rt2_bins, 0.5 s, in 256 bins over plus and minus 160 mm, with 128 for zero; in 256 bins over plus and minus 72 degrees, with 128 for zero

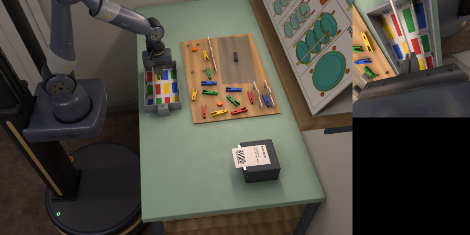R 418 105 921, 0 -4 -100, -100 -5 0, 2. Base. Camera 542 -936 1922, -5 63 -77, 100 -2 -8

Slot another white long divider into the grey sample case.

0 128 130 121 128 128 128 254 128 128 128
